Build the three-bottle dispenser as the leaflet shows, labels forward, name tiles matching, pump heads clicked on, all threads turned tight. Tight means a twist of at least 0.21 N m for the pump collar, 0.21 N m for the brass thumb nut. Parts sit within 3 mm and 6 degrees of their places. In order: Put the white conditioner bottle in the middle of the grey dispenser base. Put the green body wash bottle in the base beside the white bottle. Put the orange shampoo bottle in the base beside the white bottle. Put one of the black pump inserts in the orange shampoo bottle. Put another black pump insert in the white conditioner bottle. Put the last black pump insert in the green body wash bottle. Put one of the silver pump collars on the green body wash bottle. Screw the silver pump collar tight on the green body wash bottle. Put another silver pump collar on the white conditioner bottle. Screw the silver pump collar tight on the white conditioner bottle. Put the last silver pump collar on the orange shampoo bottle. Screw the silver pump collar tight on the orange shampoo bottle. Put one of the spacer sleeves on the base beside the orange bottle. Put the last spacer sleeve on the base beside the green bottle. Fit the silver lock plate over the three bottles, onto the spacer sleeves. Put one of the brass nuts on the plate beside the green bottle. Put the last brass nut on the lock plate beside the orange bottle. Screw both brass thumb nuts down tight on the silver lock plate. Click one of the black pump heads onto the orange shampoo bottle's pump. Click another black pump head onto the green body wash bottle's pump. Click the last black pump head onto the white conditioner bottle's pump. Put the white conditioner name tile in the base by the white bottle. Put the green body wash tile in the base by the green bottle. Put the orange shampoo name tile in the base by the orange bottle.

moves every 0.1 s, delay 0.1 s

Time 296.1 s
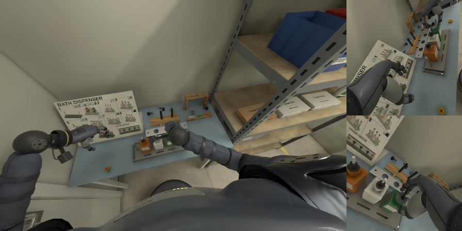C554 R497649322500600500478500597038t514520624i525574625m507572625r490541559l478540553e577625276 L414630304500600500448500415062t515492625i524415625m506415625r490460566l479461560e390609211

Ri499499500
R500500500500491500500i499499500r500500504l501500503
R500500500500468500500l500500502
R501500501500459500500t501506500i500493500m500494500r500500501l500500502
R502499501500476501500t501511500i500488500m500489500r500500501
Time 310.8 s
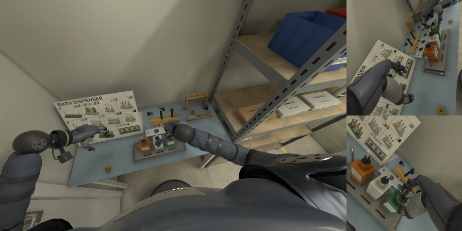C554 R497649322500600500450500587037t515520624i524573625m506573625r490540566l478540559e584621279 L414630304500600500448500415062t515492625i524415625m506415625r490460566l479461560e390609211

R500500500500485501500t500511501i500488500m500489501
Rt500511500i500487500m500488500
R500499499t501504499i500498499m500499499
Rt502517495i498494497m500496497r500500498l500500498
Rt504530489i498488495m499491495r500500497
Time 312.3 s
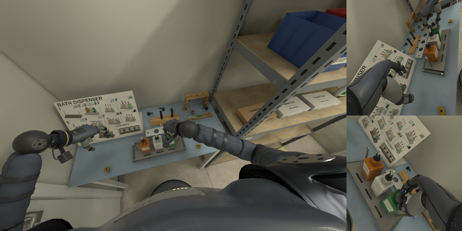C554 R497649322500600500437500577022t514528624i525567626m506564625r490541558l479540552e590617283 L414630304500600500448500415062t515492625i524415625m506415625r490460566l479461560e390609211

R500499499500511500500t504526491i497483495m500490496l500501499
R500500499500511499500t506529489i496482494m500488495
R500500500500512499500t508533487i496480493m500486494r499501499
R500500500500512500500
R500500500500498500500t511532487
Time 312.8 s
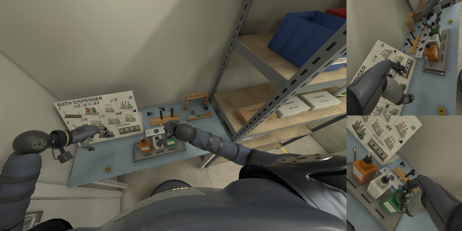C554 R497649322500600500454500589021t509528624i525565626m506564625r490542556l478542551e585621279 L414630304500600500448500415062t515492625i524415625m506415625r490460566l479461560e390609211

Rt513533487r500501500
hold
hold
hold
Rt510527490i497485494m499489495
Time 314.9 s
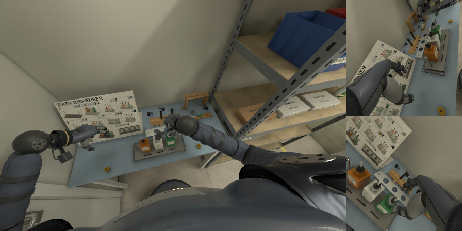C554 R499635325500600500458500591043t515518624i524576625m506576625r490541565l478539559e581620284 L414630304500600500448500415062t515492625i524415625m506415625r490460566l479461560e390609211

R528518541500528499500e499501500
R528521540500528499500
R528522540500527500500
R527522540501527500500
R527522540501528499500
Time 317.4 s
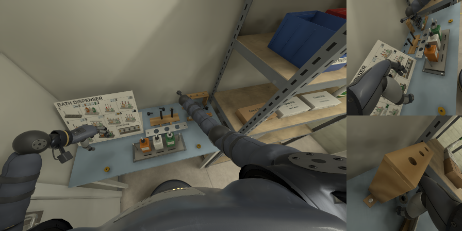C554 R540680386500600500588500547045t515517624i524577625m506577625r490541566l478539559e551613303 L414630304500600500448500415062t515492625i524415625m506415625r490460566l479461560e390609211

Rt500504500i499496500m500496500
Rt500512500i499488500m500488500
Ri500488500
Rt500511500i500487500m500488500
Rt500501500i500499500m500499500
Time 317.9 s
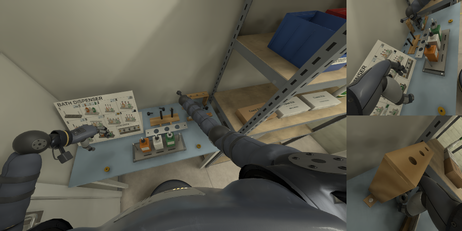C554 R540680386500600500588500547026t514525624i524567626m506567626r490541566l478539559e551613303 L414630304500600500448500415062t515492625i524415625m506415625r490460566l479461560e390609211

Rt502511497i499495498m500495498r500500499l501500499
Rt503525492i498490496m499490495r500500497l501500497
Rt504533487i498484494m499485493
Rr500500497
Rt504532487i497482494m500483493r500500497l500500498
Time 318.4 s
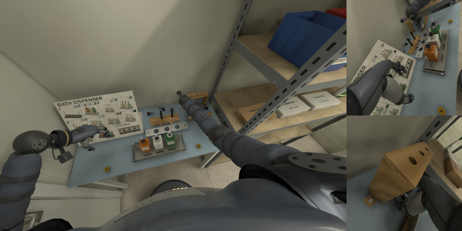C554 R540681386500600500588500547023t515528624i524566625m506565625r490541563l479539557e551613303 L414630304500600500448500415062t515492625i524415625m506415625r490460566l479461560e390609211

Rl500500498
Rr500500497l500501498
hold
R500499499500499500500t503532487r500501497l500501498
R499490498500491500500
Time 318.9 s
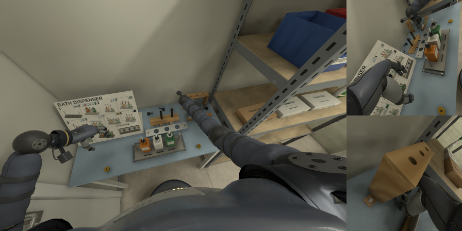C554 R540680386500600500588500548023t515528624i524566625m506566625r490540559l479540554e551613303 L414630304500600500448500415062t515492625i524415625m506415625r490460566l479461560e390609211

R497480496500483500500
R493478491500476500500r500501498l500501498e531511484
R489482487500472500500e533509483
R487485485500471500500e531507484
R486486484499471500500r499501499e529504486
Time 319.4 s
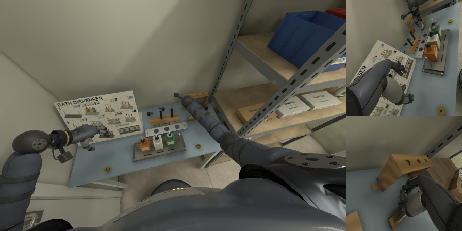C554 R536671382500600500562499578023t515528624i524566625m506566625r490542556l478542551e564618296 L414630304500600500448500415062t515492625i524415625m506415625r490460566l479461560e390609211

R485488484499471500500e529501488
R485489484500471500500
R486489484500471500500
R486489483499471501500
R485489484499471501500
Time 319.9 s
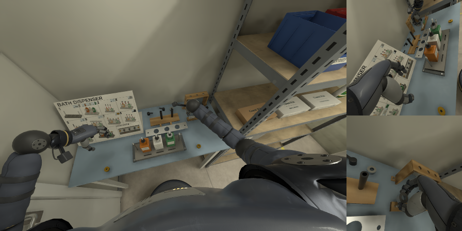C554 R528664373501600500511500599023t515528624i524566625m506566625r490543556l478542551e579618289 L414630304500600500448500415062t515492625i524415625m506415625r490460566l479461560e390609211

R485489484500471501500
R485489484500471501500
R485490483499471500500
R485489484499471500500e518483509
R485489484500471501500e516482511
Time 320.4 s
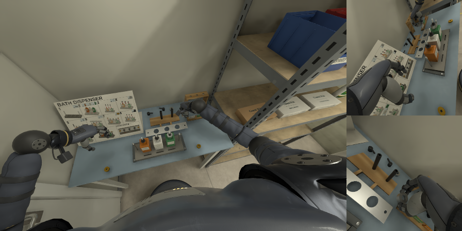C554 R519659363501600500457501590023t515528624i524566625m506566625r490543556l478542551e591613290 L414630304500600500448500415062t515492625i524415625m506415625r490460566l479461560e390609211

R485489484500471501500
R486489484499471500500
R485489485499471500500
R485489485499471501500
R485489485499471501500
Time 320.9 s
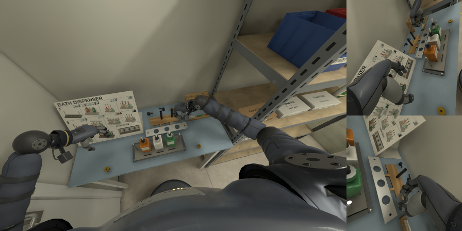C554 R511653354501600501415501553023t515528624i524566625m506566625r490543556l478542551e597604296 L414630304500600500448500415062t515492625i524415625m506415625r490460566l479461560e390609211

R485488484499471500500
R485488484499471500500
R485489484499471500500
R484489484499471500500
R484489484500471500500
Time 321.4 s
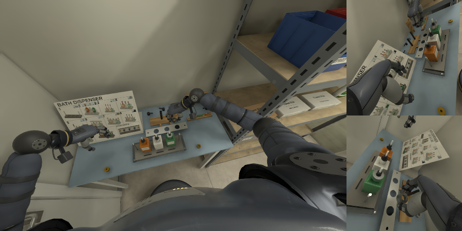C554 R503647345501600500400501500023t515528624i524566625m506566625r490543556l478542551e593599304 L414630304500600500448500415062t515492625i524415625m506415625r490460566l479461560e390609211

R485489484500471500500
R485489484499471500500
R485489484499471500500
R485490483500471500500
R485489483500471500500
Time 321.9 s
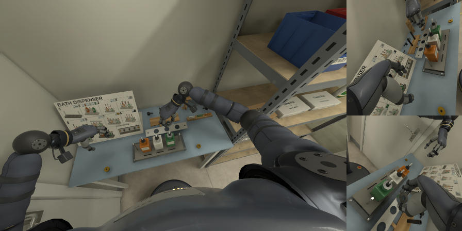C554 R494641336501600500415501447023t515528624i524566625m506566625r490543556l478542551e582597312 L414630304500600500448500415062t515492625i524415625m506415625r490460566l479461560e390609211

R485489483499471500500
R484489483499471500500
R484490483500471500500
R484490483500472500500
R484491483500472499500
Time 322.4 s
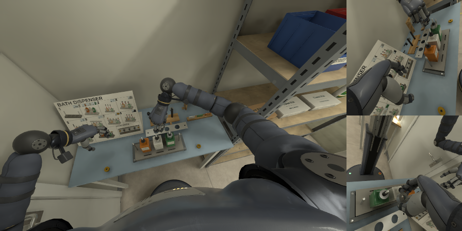C554 R486635326500600500457500410023t515528624i524566625m506566625r490543556l478542551e566594319 L414630304500600500448500415062t515492625i524415625m506415625r490460566l479461560e390609211

R484494482500471499500e466489508
R485499483500472500500e469484509
R489511488499478500500e477483508
R494523493499484500500e483491503
R499527497500492500500e490502498
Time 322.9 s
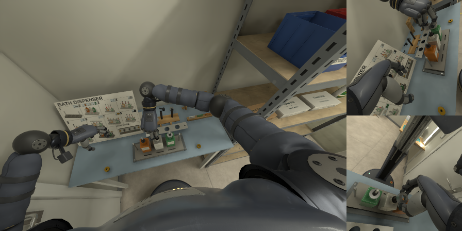C554 R478636318501600500504500400023t515528624i524566625m506566625r490543556l478542551e549588323 L414630304500600500448500415062t515492625i524415625m506415625r490460566l479461560e390609211

R501524499
R501514500
R500505500500500500500
hold
R500500500
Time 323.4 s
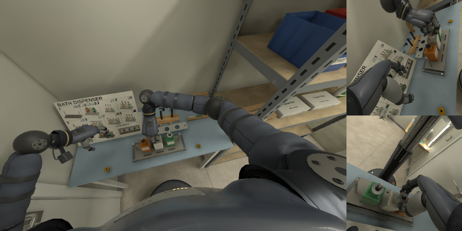C554 R478645318501600500509500400022t515528624i524566625m506566625r490543556l478542551e546589322 L414630304500600500448500415062t515492625i524415625m506415625r490460566l479461560e390609211

hold
R501501500500500502500
R502501499499500503500
R502503499
R501504500
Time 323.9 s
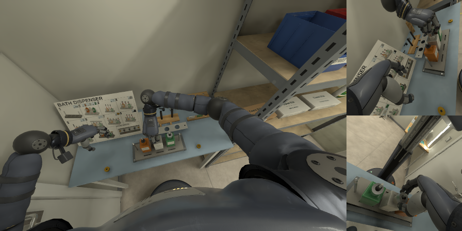C554 R478645317498600499509499400022t514528624i524566625m506566625r490543556l478542551e547590322 L414630304500600500448500415062t515492625i524415625m506415625r490460566l479461560e390609211

R500505500
R500504500
R501505500
R500504500
hold
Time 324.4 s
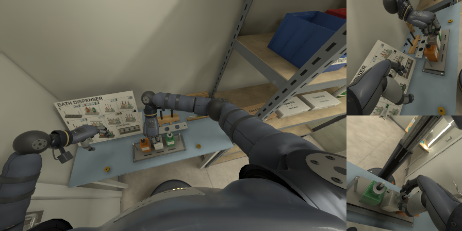C554 R479647317498600499509499400023t514528624i524566625m506566625r490543556l478542551e547591321 L414630304500600500448500415062t515492625i524415625m506415625r490460566l479461560e390609211

R500501499
hold
hold
R501501500500524499500t503523492i498488496m499488495
R501501500501548498500t501508498i499495499m500495498
R502500500501556499500t501500500i500499500m500499500e550513491
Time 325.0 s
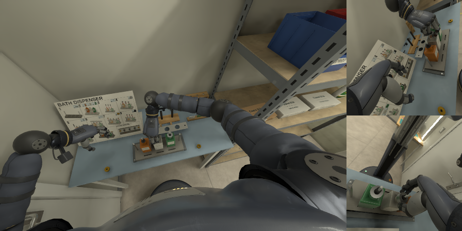C554 R479647317499600500484500401023t514528624i524566625m506566625r490543556l478542551e551592321 L414631304500600500448500415062t515492625i524415625m506415625r490460566l479461560e390609211

R502500500500556500500t500501500i500499500
R501501500500556500500i500499500m500499500
R500501500500555501500t502504500r500498510l501497509
R499500499500554501500t503510498i499496499m500495498r500498509l501497507e532521472
R500500499500553501500t503517496i499492498m500492497r500499504l501499504
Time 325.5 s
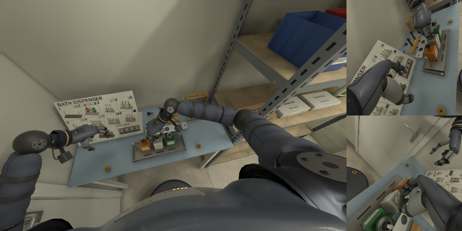C554 R479648317501600501407501464026t513525625i524566626m506567626r490541561l479540555e575599313 L414630304500600500448500415062t515492625i524415625m506415625r490460566l479461560e390609211

R500500499501553501500t503519495i499490497m499491496r500500497l501501498e511529468
R500500500501553501500r500500497
R499500500500555501500r500500497l500500498
R499500500501557500500t503517495r500501497l500500498
R499499500501557500500l500500498
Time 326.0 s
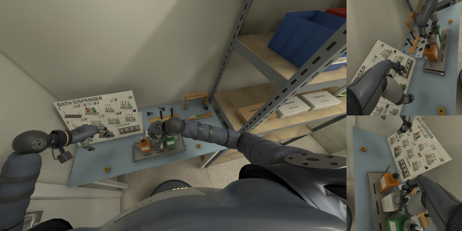C554 R478648317500600499420500560023t514527624i525565625m506566625r490541560l479540555e578614296 L414630304500600500448500415062t515492625i524415625m506415625r490460566l479461560e389609211

R499499500501557500500
R500499500501558500500r500501498l500501498
R500499500501558500500e442512471
R500499500501542499500t501508498i499496499m500496499r500500499l500500499
R501499501501519499500t500499500i500501500m500501500r500499501l500499501
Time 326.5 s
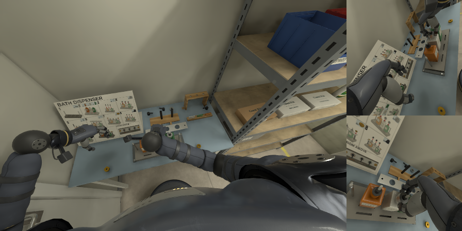C554 R478648317499600500511500599023t514527624i525565625m506566625r490542557l478541552e553628277 L414630304500600500448500415062t515492625i524415625m506415625r490460566l479461560e390609211

Rt500498500i500502500m500502500
R502499501500499500500t500498500i500503500m500503500r500500501
R501499501500484500500t501497500i500504500m500504500
R500500501500462500500t501495500i500506500m500505500r500500502l501500502
R500500500500448500500t501496500i499504500r500499504l500500503e552489527
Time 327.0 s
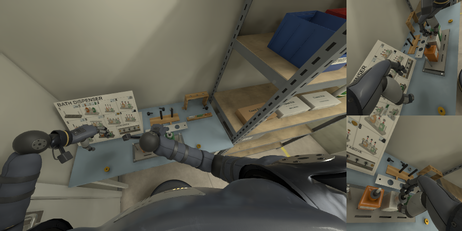C554 R479648317500600500502500600031t514523624i525570625m506570625r490541558l478540553e550628276 L414630304500600500448500415062t515492625i524415625m506415625r490460566l479461560e390609211

R500500500500444500500r500499504
R501500501499444500500m501501500r500499504l500500503
R500499501499444500500r500501503e542468538
R499498500499444501500r500500502
R499499500499445501500r500500502l501500502
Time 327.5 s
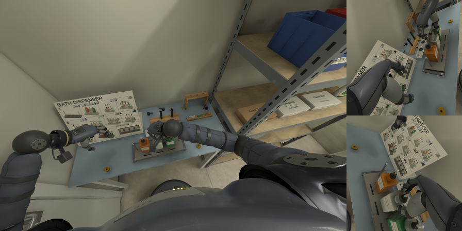C554 R478648317502600501414501551038t515520624i524573625m506573625r490540564l478540557e575617293 L414630304500600500448500415062t515492625i524415625m506415625r490460566l479461560e389609211

R499499500499447501500
R499499501499449501500
R500499501499448501500r500500501e482479525
R499499500499446500500
R498499499499444500500
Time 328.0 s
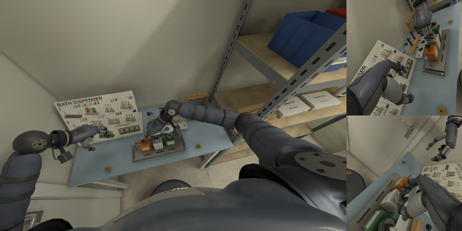C554 R478648317501600501411501455038t515520624i524573625m507573625r490540566l479539559e576601311 L414630304500600500448500415062t515492625i524415625m506415625r490460566l479461560e390609211

R498499499499443500500
R499499499499444500500t500505500i500495500m500495500
R500499498499444500500
R500499498499452499500i500495500m500495500
R500499499500473499500t500504500i500495500m500495500
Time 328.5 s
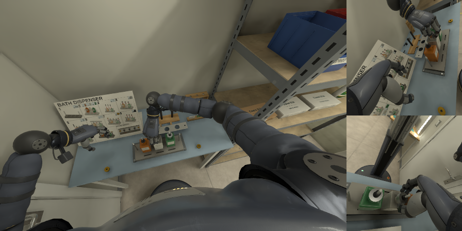C554 R478648317499600500494500400030t515524624i524569625m507569625r490540566l479539559e553594320 L414630304500600500448500415062t515492625i524415625m506415625r490460566l479461560e390609211

R500499500500500499500t500504500
R501500501500529500500t500501500i500499500m500499500
R502500501500549500500t501508498i499497499m500497498r500500498l500500499e544513494
R502500501500556500500t502515496i499494498m499494497r500500497l500500497
R501500501500557501500t503517495i499492497m499493497
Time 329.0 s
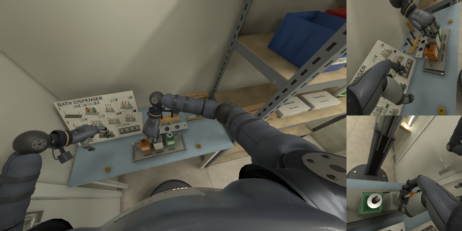C554 R478648317501600501458501409026t514525624i524567626m507567625r490540565l479540559e557595319 L414630304500600500448500415062t515492625i524415625m506415625r490460566l479461560e390609211

R500500500500556501500t503517496i499490498m499492498r500500497
R500500499500554501500r500500497l501501498
R500500499500554501500i498490497l501501498e528522471
R500500500501554501500r500500497l501501498e517529465
R501500500501554500500i498490497r500500497l500500498
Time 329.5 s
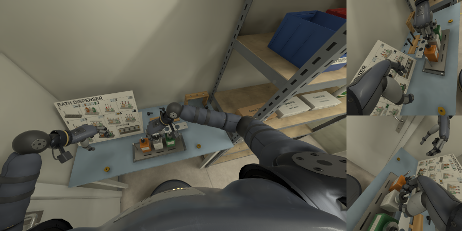C554 R478648317501600500400501490023t514527624i524566625m505565625r490540561l479540555e578603308 L414630304500600500448500415062t515492625i524415625m506415625r490460566l479461560e390609211

R501500500501554500500
R499500500501556501500r500501497l500500498
R499500500501557501500
R500499499501557500500
R501500499501557499500m501494498r499501499l500501499e450523469
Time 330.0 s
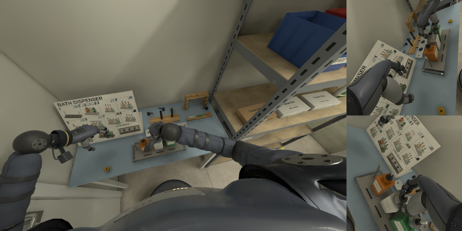C554 R479648318500600500441500581023t514527624i524566625m505565625r490541557l479541552e573621289 L414630304500600500448500415062t515492625i524415625m506415625r490460566l479461560e390609211

R500500499501558499500
R499499500501554500500
R500499499500533500500t503515496m500494498r500502499
R500499499500512499500
Rt503512497i498492498m500496498
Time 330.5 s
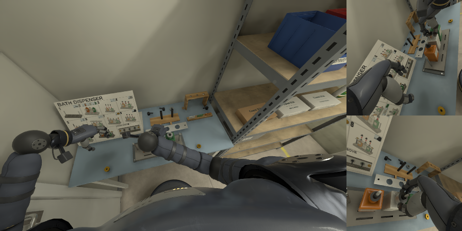C554 R479648317499600500520500598024t514527624i524566625m506565625r490542556l478542551e549629274 L414630304500600500448500415062t515492625i524415625m506415625r490460566l479461560e390609211

Rt503510498i498493498m500497499
hold
hold
Rt501505499i499496499m500498499
R500500500500499500500t500501500i501500500m500500499
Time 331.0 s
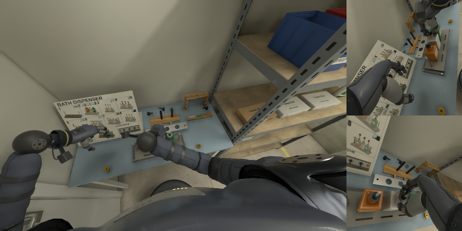C554 R479648317500600500521500598024t515526624i524567625m506565625r490543556l478542551e547628274 L414630304500600500448500415062t515492625i524415625m506415625r490460566l479461560e390609211

Rt500499500i500502500m500502500
R501500500500495500500t500498500i500503500m500503500
R500500500500476500500t500496500i500504500m500504500
R500500501500455500500t500495500i500505500m500506500r500499502l500499502
R501500501500446500500r500497503l500499504e554487528
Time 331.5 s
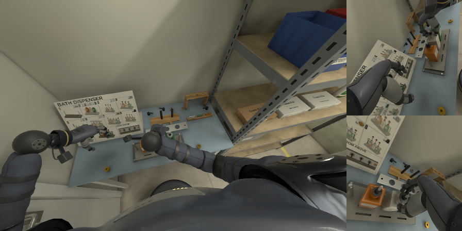C554 R479648317500600500495500600032t514523624i524571626m506569625r490543556l478542551e552628276 L414630304500600500448500415062t515492625i524415625m506415625r490460566l479461560e390609211

R501500500500444500500t501498500r500499505l500499503
R500500500500443500500r500499503l501499505
R499499500499443501500r500501505
R499499500499444501500r500499505l501499504
R500499500499444501500
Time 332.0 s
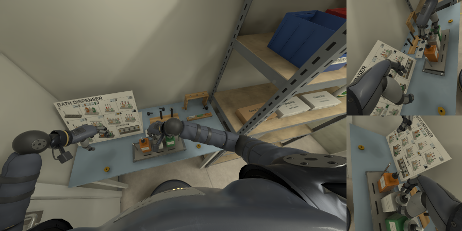C554 R478648317501600501410501544038t515520624i524574626m506573625r490541562l479540557e576617293 L414630304500600500448500415062t515492625i524415625m506415625r490460566l479461560e390609211

R500499501499445501500r500499503
R500499501499446501500
R499499501499446500500
R498499500499445500500
R498499499499444500500
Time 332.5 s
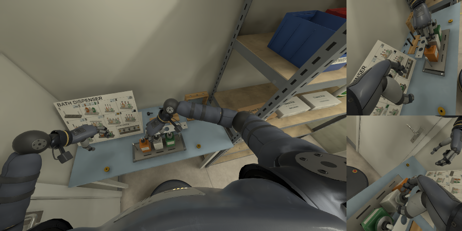C554 R478648318501600502417502445038t515520624i524574626m506573625r490540566l479539559e574600312 L414630304500600500448500415062t515492625i524415625m506415625r490460566l479461560e390609211

R499499498499443500500t500504500i499496500m500497500
R500499499499443499500t500505500i499494500m500495500
R500499499499446499500t500505500i500494500
R500499499499465499500t500505500i500494500m500495500
R500499499500489499500t500505500m500496500
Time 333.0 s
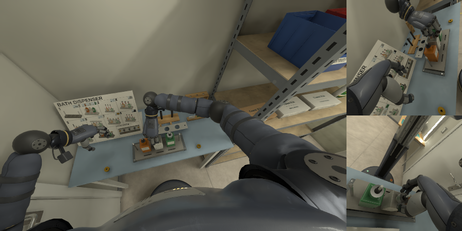C554 R478648317500600500503500400029t515524625i524568626m506569625r490540566l479539559e550593320 L414630304500600500448500415062t515492625i524415625m506415625r490460566l479461560e390609211

R501500500500518500500t500505499i500497499m500498499r500500499
R501501501500543501500t500512497i499495498m500496498r500500497l500500498
R502501501500554500500t502517495i499492497m500493497
R502500501500557500500r500500497l501500497
R500500501500557501500t503516496i499491498m499491498r500500497
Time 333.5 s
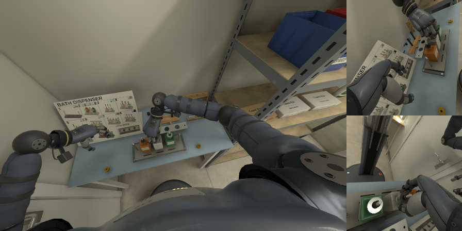C554 R478648317501600501447501415024t514527624i524566625m506568625r490540564l479539557e559597318 L414630304500600500448500415062t515492625i524415625m506415625r490460566l479461560e389609211

R500500500500557501500r500500497l501501498
R500500499500556501500r500500497l500500498e533520472
R501500500500555501500t502517495m500492497r500500497l500500498e521526466
R501500500501554500500
R500500500501554500500t502516496r500501497l500501498
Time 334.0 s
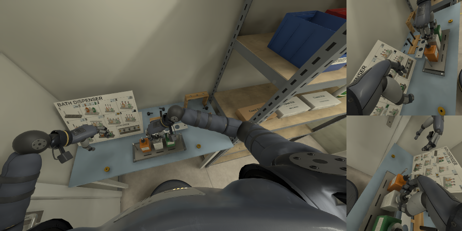C554 R479648318501600500400501504024t515527624i524565625m506566625r490540559l479539554e579607304 L414630304500600500448500415062t515492625i524415625m506415625r490460566l479461560e390609211

R499501500501555501500
R500500500501556500500
R501500500501557500500m500493498r499501499l500501499
R501501500501558500500e452525465
R500500500500558499500t503515496i498493498r499501499l500501499e446517472
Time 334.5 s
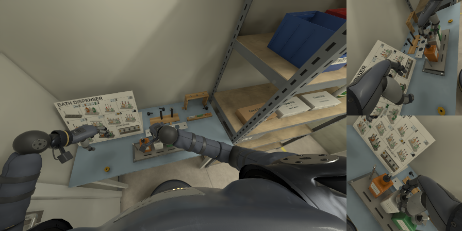C554 R479649318499600500454500589024t515527624i524565625m506566625r490541557l478541552e569624284 L414630304500600500448500415062t515492625i524415625m506415625r490460566l479461560e390609211

R500500499500557499500r500501499
R500500499501540499500r500502499e456506475
R500500498501517499500m500494498
Rt502515496
hold
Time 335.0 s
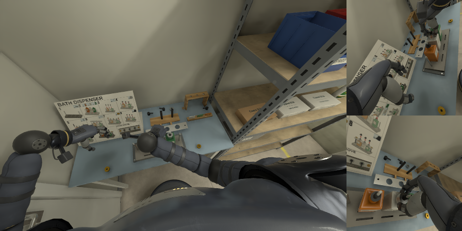C554 R479649317500600500520500598024t516527624i524566625m506566625r490543556l478542551e547629271 L414630304500600500448500415062t515492625i524415625m506415625r490460566l479461560e390609211

hold
hold
hold
Rt501510498i499495499m500496499
Rt500502500i500499500m500499500
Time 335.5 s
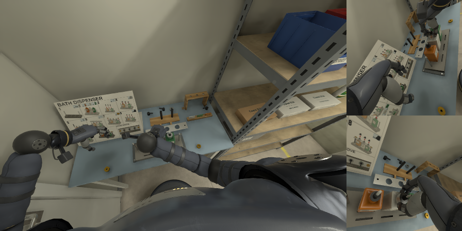C554 R479649317500600501520499598024t516527624i524566625m506566625r490543556l478542551e547629271 L414630304500600500448500415062t515492625i524415625m506415625r490460566l479461560e390609211

R501500501500499500500t500499500i500501500m500501500
R500500501500495500500t500498500i500502500m500502500
R500500501500476500500t500497500i500504500m500504500
R500500500500455500500t500495500i500506500m500506500r500499501l500500501
R501500500500445500500r500498504e554488530
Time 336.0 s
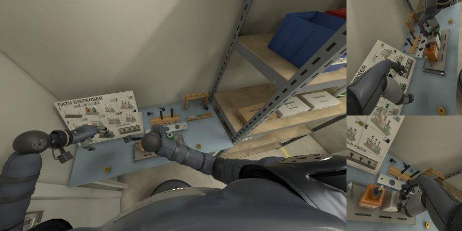C554 R479649318500600501495499600031t516523625i524569626m506570625r490543556l478542551e552629273 L414630304500600500448501415062t515492625i524415625m506415625r490460566l479461560e390609211

R501500500499444500500r500499503l501498505
R500500500499444500500r500499506l500499503
R499499500499443501500l501497504
R499499500499443501500r500500504l501498503
R499499500499444501500r500500502l501499504
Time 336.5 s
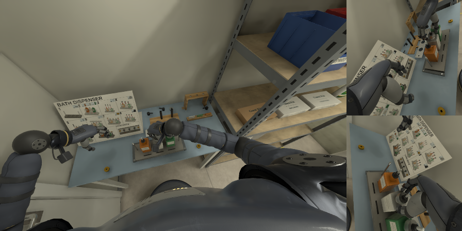C554 R479649317501600501410501544038t516520625i524573626m506574626r490541563l478539556e576618292 L414630304500600500448500415062t515492625i524415625m506415625r490460566l479461560e390609211

R500499501499445501500t499500500r500500502
R500499501499446501500
R499499500499446501500r500500502
R498499499499444500500r500499501
R498498499499443500500
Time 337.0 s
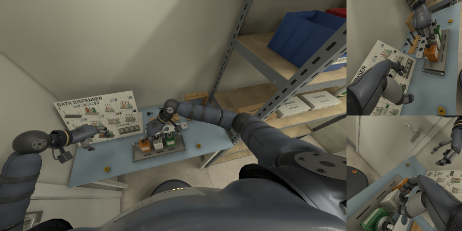C554 R478649318501600501417501445039t515520625i524573626m506574626r490541565l479539559e574602311 L414630304500600500448500415062t515492625i524415625m506415625r490460566l479461560e390609211

R499498498499443500500t500504500i500496500m500496500
R500499498499444500500t500506500i500494500m500495500
R500500499499446499500t500506500i500494500m500495500
R500499499500464499500t500506500i500495500m500495500
R499499499500489499500t500504499i500497499m500498499
